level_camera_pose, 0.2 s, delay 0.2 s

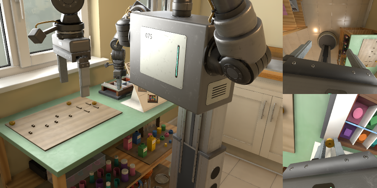R -126 613 1586, 1 100 0, 13 0 99, 26. L -165 241 633, 0 100 0, -62 0 79, 110. Base. Camera 693, 1 38 92, 100 -2 0
R468653647501600500513500599026 L459560408500600500438500579110 B500500500

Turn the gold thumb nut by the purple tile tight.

R469653647500600500586500552019
